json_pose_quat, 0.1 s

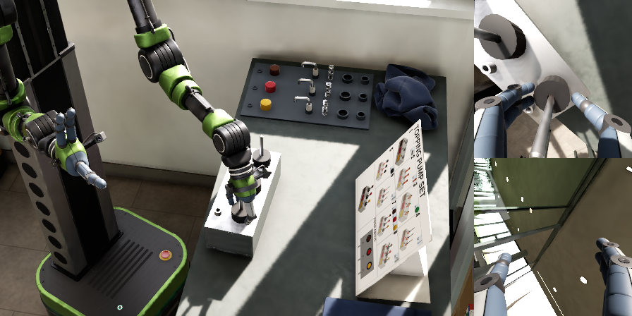R 491 -375 628, 68 -24 69, -65 24 72, 126, tips 0 -75 146, 12 74 147, -12 74 147. L 599 0 139, -10 6 -99, 86 -50 -12, 57, tips 0 38 146, 12 -36 146, -12 -36 147. Base. Camera 1275 -983 1551, -40 58 -71, 84 55 -3
{"right": {"position": [0.491, -0.375, 0.628], "rotation": [0.754, 0.319, 0.226, 0.528], "gripper": 0.126, "thumb": [0.000, -0.075, 0.146], "index": [0.012, 0.074, 0.147], "middle": [-0.012, 0.074, 0.147]}, "left": {"position": [0.599, 0.000, 0.139], "rotation": [0.050, -0.865, -0.498, 0.031], "gripper": 0.057, "thumb": [0.000, 0.038, 0.146], "index": [0.012, -0.036, 0.146], "middle": [-0.012, -0.036, 0.147]}, "base": [0.000, 0.000, 0.000]}

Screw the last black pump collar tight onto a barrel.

{"left": {"position": [0.599, 0.001, 0.137], "gripper": 0.047, "thumb": [0.000, 0.033, 0.146], "index": [0.012, -0.032, 0.146], "middle": [-0.012, -0.032, 0.147]}}
